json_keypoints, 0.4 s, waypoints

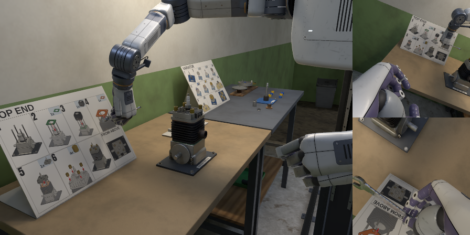R 553 -447 191, 27 -76 -58, -30 51 -81, 0, tips 15 39 124, 24 54 125, 6 54 125, -10 43 56, -22 42 51. L 411 161 251, -41 -71 -57, -86 50 0, 17, tips 17 -24 107, 17 -70 108, 6 -44 74, -10 -40 66, -22 -39 60. Base. Camera 839 453 469, -48 -83 -29, -86 50 0
{"right": {"points": [519.8, -354.9, 261.3, 555.8, -451.8, 199.5, 549.8, -441.5, 183.1], "thumb": [15.1, 38.7, 124.2], "index": [23.8, 54.0, 125.3], "middle": [6.1, 54.0, 125.0], "ring": [-10.2, 42.8, 55.8], "little": [-22.0, 42.1, 50.7]}, "left": {"points": [460.8, 246.3, 320.0, 394.9, 170.9, 251.2, 427.3, 152.0, 251.1], "thumb": [16.6, -24.3, 106.5], "index": [16.9, -70.0, 107.5], "middle": [6.2, -43.5, 73.9], "ring": [-10.1, -39.9, 66.1], "little": [-21.6, -38.7, 59.8]}, "base": [0.0, 0.0, 0.000]}

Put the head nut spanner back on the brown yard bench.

{"right": {"points": [508.0, -327.6, 255.4, 574.4, -397.2, 183.0, 563.8, -389.1, 168.2], "thumb": [16.2, 46.7, 121.8], "index": [21.7, 47.7, 122.3], "middle": [6.0, 51.8, 124.1], "ring": [-10.6, 42.3, 55.6], "little": [-21.3, 41.3, 51.4]}, "left": {"points": [460.7, 246.1, 320.2, 394.9, 170.7, 251.4, 427.2, 151.9, 251.3], "thumb": [16.6, -24.4, 106.5], "index": [16.9, -70.4, 108.3], "middle": [6.2, -43.4, 73.2], "ring": [-10.2, -39.9, 66.1], "little": [-21.3, -38.6, 59.8]}, "base": [-0.1, 0.0, 0.000]}
